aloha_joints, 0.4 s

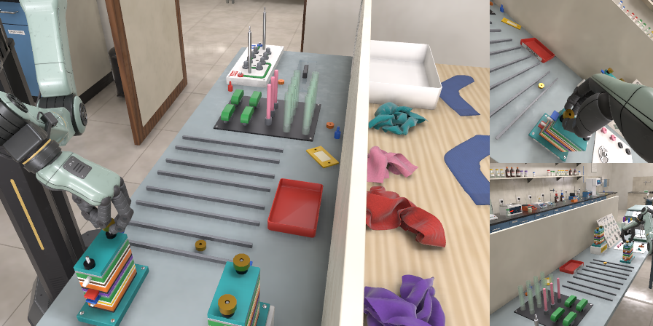R joints 96 20 105 37 -107 -54, 154 -507 181, 0 0 -100, 91 -42 0, 17, tips 19 37 148, 31 73 150, 8 73 149, -13 51 67. Torso joints 681. Base. Camera 263 -1124 731, 21 78 -59, 96 -27 -1
[1.669, 0.347, 1.835, 0.639, -1.870, -0.943, 0.15, 0.019, 0.037, 0.148, 0.031, 0.073, 0.150, 0.008, 0.073, 0.149, -0.013, 0.051, 0.067, 0.681, 0.000, 0.000, 0.000]

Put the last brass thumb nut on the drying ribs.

[1.646, 0.345, 1.879, 0.636, -1.890, -0.897, 0.02, 0.020, 0.046, 0.146, 0.030, 0.068, 0.149, 0.008, 0.069, 0.148, -0.013, 0.052, 0.067, 0.681, 0.000, 0.000, 0.000]
